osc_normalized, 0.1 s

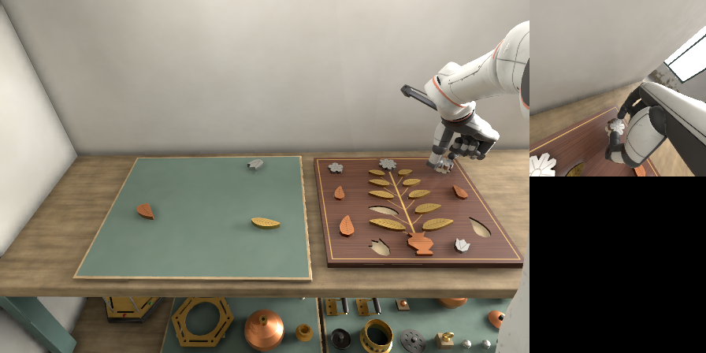R 757 -82 37, -1 2 -100, 68 -73 -2, 20, tips 24 37 155, 24 92 157, 9 64 89, -14 60 80, -31 59 73. Base. Camera -35 213 605, 74 19 -65, 22 -97 -4

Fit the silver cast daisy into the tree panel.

[-0.003, -0.002, -0.020, 0.000, 0.000, 0.000, 0.92, 0.000, 0.000, 0.000, 0.000, 0.000, 0.000, 0.000, 0.000, 0.000, 0.000, 0.000, 0.000, 0.000, 0.000, 0.000, 0.000, 0.000, 0.000]
